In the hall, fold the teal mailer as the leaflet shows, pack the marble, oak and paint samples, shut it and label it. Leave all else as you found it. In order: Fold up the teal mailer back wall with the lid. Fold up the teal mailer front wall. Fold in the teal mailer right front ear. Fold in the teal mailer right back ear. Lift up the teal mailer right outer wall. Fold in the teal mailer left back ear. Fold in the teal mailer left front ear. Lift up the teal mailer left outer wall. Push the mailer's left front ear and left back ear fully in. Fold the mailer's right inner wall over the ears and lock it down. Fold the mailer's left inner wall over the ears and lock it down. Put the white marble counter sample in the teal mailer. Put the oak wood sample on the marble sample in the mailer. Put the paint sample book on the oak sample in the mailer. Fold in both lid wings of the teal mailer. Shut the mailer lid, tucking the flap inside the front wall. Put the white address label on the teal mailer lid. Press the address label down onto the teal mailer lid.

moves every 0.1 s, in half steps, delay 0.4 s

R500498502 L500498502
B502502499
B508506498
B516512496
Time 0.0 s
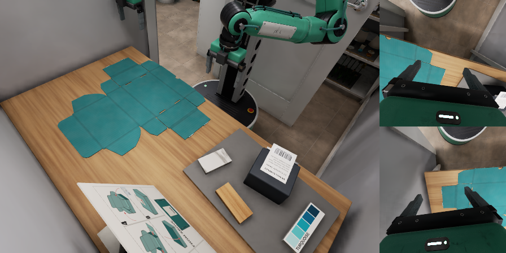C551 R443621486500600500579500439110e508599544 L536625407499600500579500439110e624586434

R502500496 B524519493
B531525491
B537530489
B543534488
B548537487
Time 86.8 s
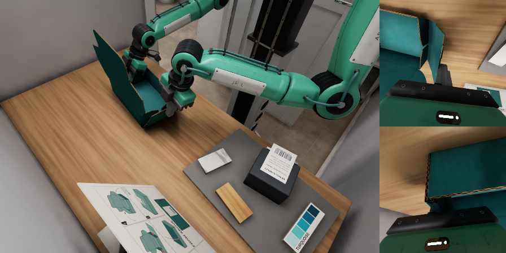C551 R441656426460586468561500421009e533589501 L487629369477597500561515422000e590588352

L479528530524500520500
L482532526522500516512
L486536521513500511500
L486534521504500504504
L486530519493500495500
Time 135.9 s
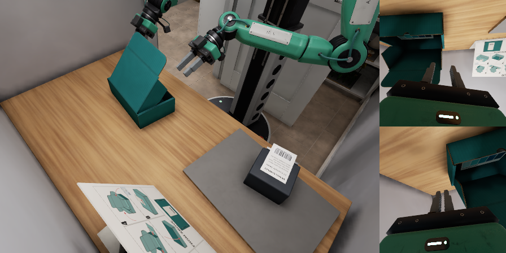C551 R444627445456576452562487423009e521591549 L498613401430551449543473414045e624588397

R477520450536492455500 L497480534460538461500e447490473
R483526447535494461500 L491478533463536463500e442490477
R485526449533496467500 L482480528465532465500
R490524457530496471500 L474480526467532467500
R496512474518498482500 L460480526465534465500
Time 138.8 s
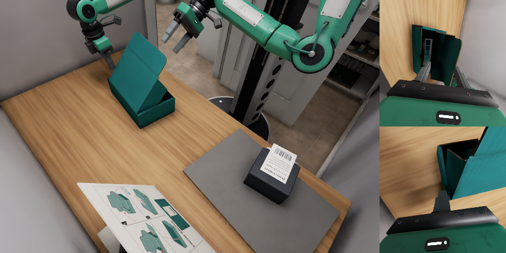C551 R433636426524597497559483421000e480568497 L485601416440565454449424460056e588580383

R506522501 L481524486502500500465
R506522501 L489516491
L496504496500500500500
hold
L500504498493500509500
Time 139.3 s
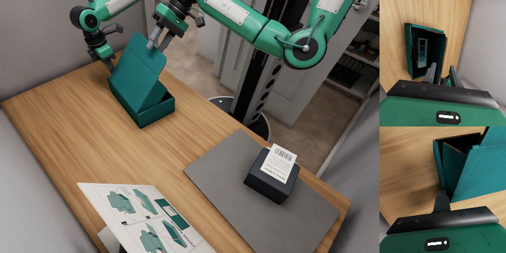C551 R434641423524597496559483421000e481566494 L474602408447574458442433455035e581577381

L500506498482500522500
L502510500475500530500
L502510500473500535500
L502512500473500535500
L500512498471500535500
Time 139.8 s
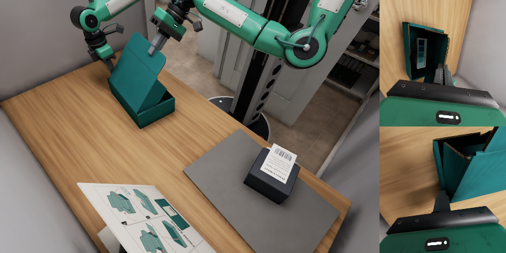C551 R434641423524597496559482421000e480566493 L473603407443570456445429457002e583578382

L500514498471500537500e511508511
L498516498471498537500e505506512
L498516496471498535500
L498516496473498535500
L496516496473500533500
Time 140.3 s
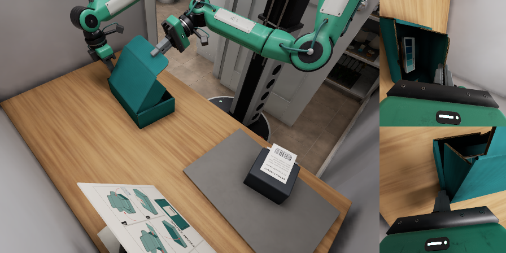C551 R434641423524597496559482421000e480566493 L474606408428541444468409474002e589581384

L495516494473500533500
L493516495473498533500
L493516495475498532500
L491514493475498532500
L491514493475498534500
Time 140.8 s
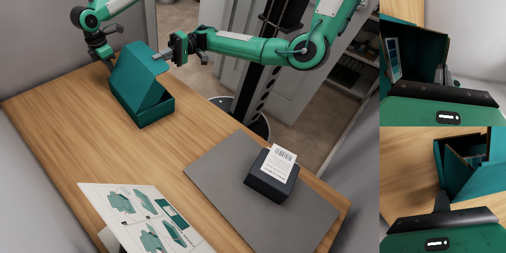C551 R434641423524597496559482421000e480566493 L474610408421496439503400502002e588583389

L493512495480498526528
L496506496491498511500
hold
hold
R504522504502500500500 L511502507507500489508e516500482
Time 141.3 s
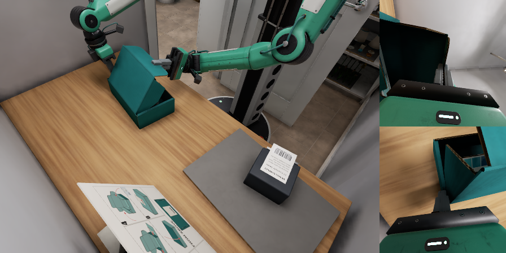C551 R434641423524597496559482421000e480566493 L473613407427460444532408524002e579583398

L532500525520500474500e551506463
L546490540531500461507e576510457
L548478546536500455500e579510465
L536464541538500452506e562504474
L521458530538500450500e541500482
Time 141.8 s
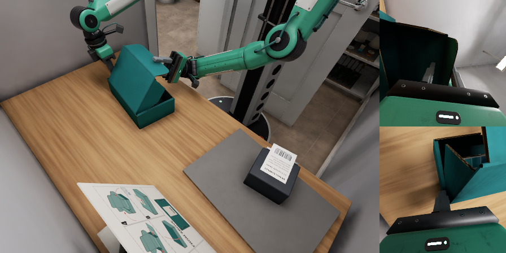C551 R434641423524597496559482422000e480565493 L474614408428460444531408525039e581584397

L505456516540500448504e517498486
L494456503540500448500e495496488
L485458493540500448503e473492492
L481462490540500448500e455488496
L477474486540500448500
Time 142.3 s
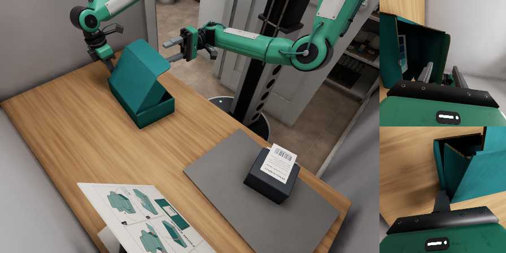C551 R434641423524597496559482422000e480565493 L484606418422515439488401491056e596585390

L470488483541500448500
L464502479541500448504
L460512478539500446500
L458518476539500446500
L457520474541498448500
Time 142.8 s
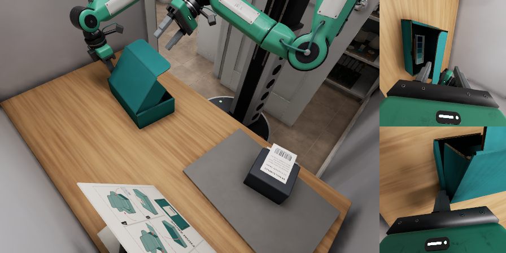C551 R434641423524597496559482422000e480565493 L480597416439563452450423461059e588583389

L457520474541498448503
L455520474541500448500
L466514481532500459500
L485506491
hold
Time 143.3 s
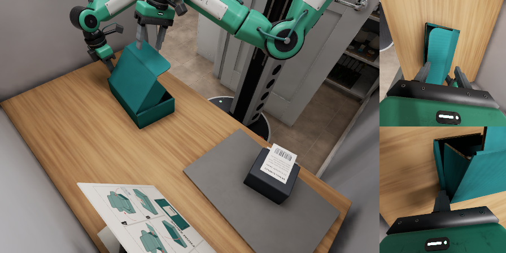C551 R434641423524597496559482422000e480565493 L470600409479596483424473441063e566575392

hold
L502502496500500500500
L500502498
hold
hold
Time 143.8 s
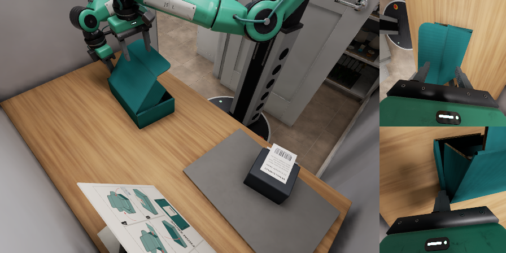C551 R434641423524597496560482422000e480566493 L463603406507600505421509439066e551566395

hold
L498502498
hold
L498500498
hold
hold
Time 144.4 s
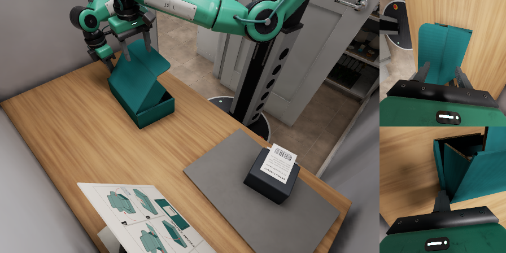C551 R434641423524597496560482422000e480566493 L463603406507600505421509439066e551566395

L506520503
L513540509500500500503
R506522503 L517550513
L515546513500502500505
L515546513
L513544509500500500503
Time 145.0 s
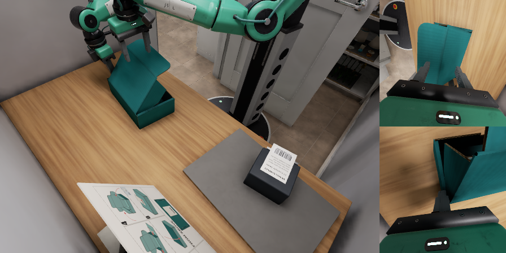C551 R434641423524597496560482422000e480566493 L463605406507600505421509439066e551566395

L511544507498500502500
L509538505497500506500
L506532503491500513500
L504526502487500517500
L500522498484500522500
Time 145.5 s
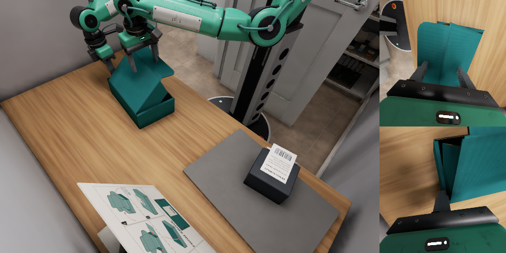C551 R434641423524597496560482422000e480566493 L468618409507600505421509439076e557572398

L498518496482500524497
L493514495480500524500
L493512493480500526494
L491510493482500526500
L491510493482500526492
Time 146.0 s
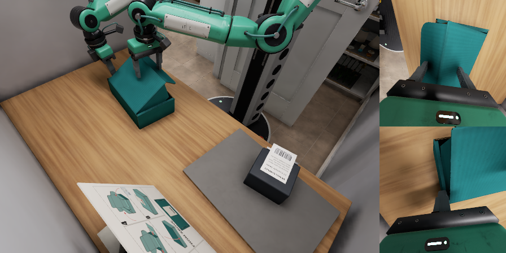C551 R434641423524597496559482422000e480566493 L469625410494600496421493439074e565577397

L489508491480500526500
L489508493482500524500
L491504495487500515500
hold
hold
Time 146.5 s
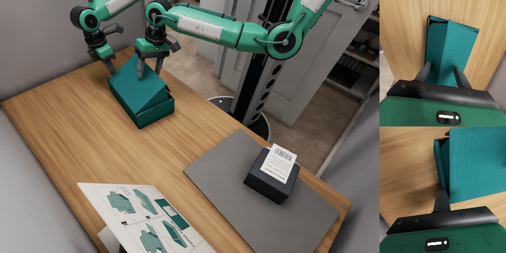C551 R434641423524597496559482422000e480566493 L468627409475595481425469442061e572580397

L496502496500500502492
hold
hold
hold
hold
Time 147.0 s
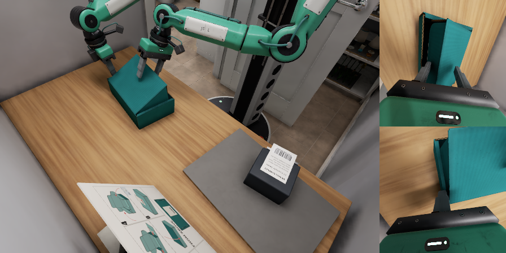C551 R434641423524597496559482422000e480565493 L467628409465590473428456446061e575582397

hold
L500510502502500498500
L504520504505500493495
L509524505509500489500
L509522505511500485494
L511522507514498481500
L511520507516498478505
L513518509518500476500
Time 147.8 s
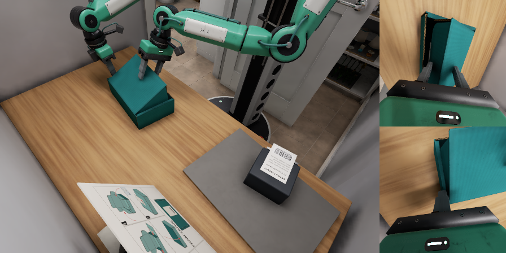C551 R434641423524597496559482422000e480565493 L468631409468592476427460445051e575582397

L513514509518500476510
L515516509514500481500
L515518509511500485511
L513522509507500491500
L509520505504500496504
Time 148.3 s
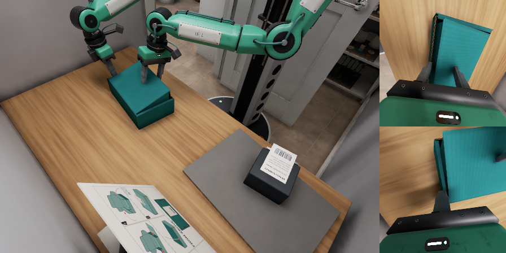C551 R434641423524597496560482422000e480566493 L471635412485598489422481440064e570580399

L507522505502500496500
L504520502502500496500
L502512502
L502510500502500498503
hold
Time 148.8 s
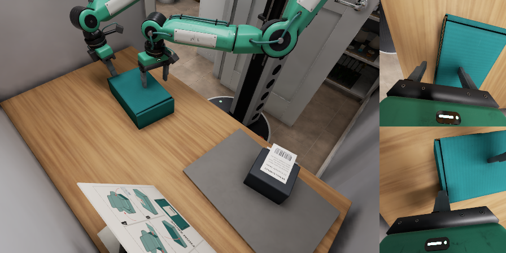C551 R434641423524597496560482422000e480566493 L473640414493600495421492440081e569580401

hold
R506490503502500500500 L502478498502498498500
R509458505500500504500 L503450494504496500493
R514432505493502513500 L510432481506488503500
R525418506488504521500 L523436470509478507488
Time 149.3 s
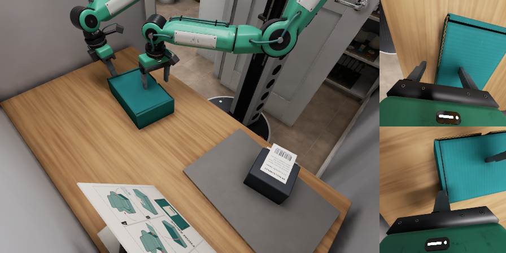C551 R434641423524597496560482422000e480565493 L474641414494600496421492439084e569580401

R535418509481506532500 L536446453511468513500
R537426507477506538500 L539456438516460517488
R526456504484504526500 L540462430518456518500
R510484499 L538462430518454518488
L538464430518454518500
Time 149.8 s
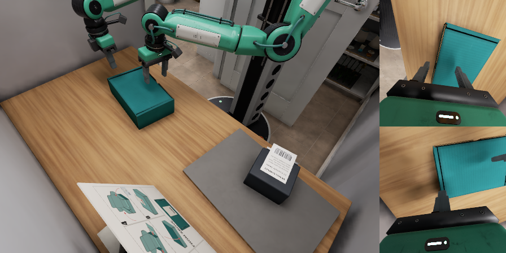C551 R437627424513599490560484421000e486576507 L476628409491600500429493430064e576582396

L536466434516458517500
R502498504 L524478460509474511500
L511492489
L502498502
hold
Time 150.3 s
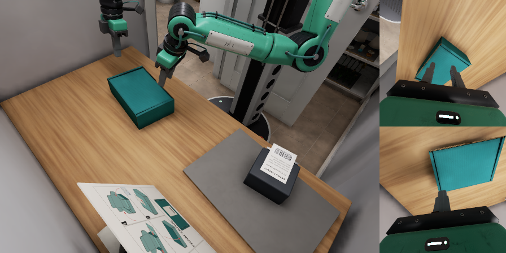C551 R441620424498598481560486421000e490580514 L486618390472596508464497407040e595586392

hold
hold
hold
L504498504
hold
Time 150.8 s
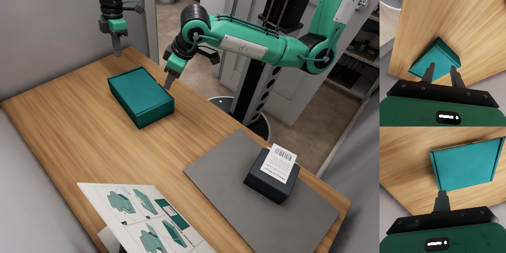C551 R441620425498598481560486421000e490580514 L489616387468594508471499404040e597586392

L502498502
hold
hold
R500498498 L500500498 B499500500
R495498494 L495498494 B496499501
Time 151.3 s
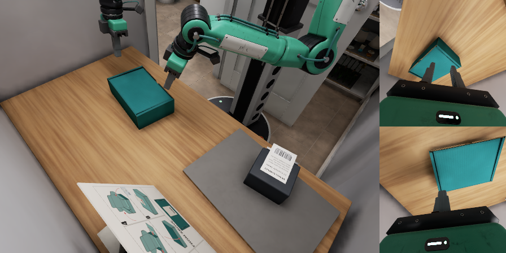C551 R441620424498598481560486421000e490580514 L489616387468595508471499404040e597586393

R491498493 L491498491 B493498501
R491498491 L489496491 B491497501
R491496491 L489496491 B491497501
R493498493 L491498493 B493497502
R496500498 L496500496
hold
